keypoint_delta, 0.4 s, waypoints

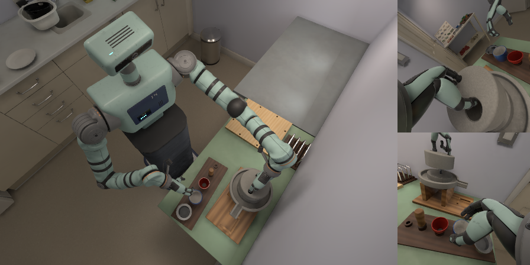R -86 928 183, 38 86 33, 66 0 -75, 48, tips 13 9 104, 18 70 106, 3 70 105. L 208 845 161, -1 100 0, 61 0 79, 26, tips 15 -15 105, 14 -69 105, 6 -38 53. Base. Camera 1876, -3 90 44, 100 4 0

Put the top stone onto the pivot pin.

R499499501498501503504501496t500500499m500500500 L501506495493500488511501512t503460483i504541485m500500500 B500500500
